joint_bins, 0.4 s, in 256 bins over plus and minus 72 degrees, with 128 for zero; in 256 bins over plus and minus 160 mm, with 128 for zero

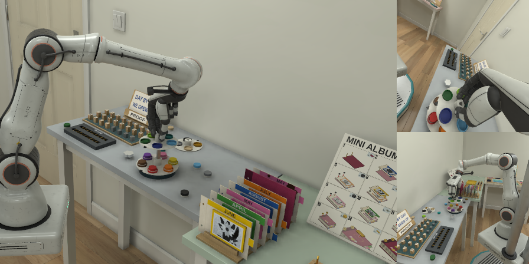R joints -7 9 96 4 103 -140, 495 179 948, 1 0 -100, -32 95 -1, 17, tips 22 46 176, 34 85 178, 9 84 178, -14 61 80, -31 59 72. Torso joints 341. Base. Camera 333 -1245 1595, 19 90 -40, 98 -17 8

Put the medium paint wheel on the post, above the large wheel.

131 126 133 136 122 134 5 128 128 128 128 128 128 128 128 128 128 128 128 128 128 128 128 128 128 128
